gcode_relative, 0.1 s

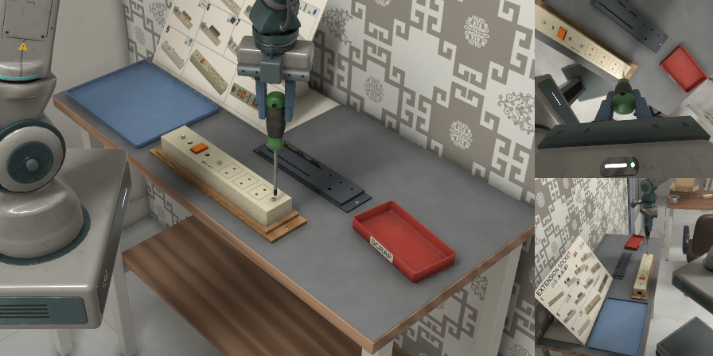R 429 156 231, -1 1 -100, 98 -18 -1, 31. Base. Camera 434 -976 951, -1 80 -60, 100 1 -1

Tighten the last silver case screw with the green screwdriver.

G91 G1 X0.0 Y0.1 Z0.0 A-0.5 B-0.2 C12.2 S21.7
